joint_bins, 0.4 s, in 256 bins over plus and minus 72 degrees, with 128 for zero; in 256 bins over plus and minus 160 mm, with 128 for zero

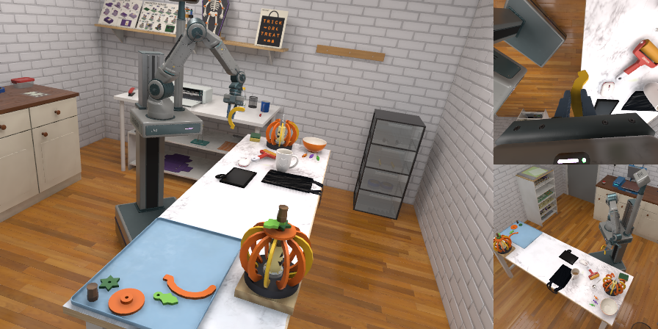R joints -38 26 38 119 -39 58 140, 262 344 201, 24 -24 -94, 64 77 -4, 19. Torso joints 566. Base. Camera 2026 -598 738, -79 49 -38, 48 87 11

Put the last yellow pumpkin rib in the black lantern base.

100 147 120 108 107 136 156 0 128 128 128 128
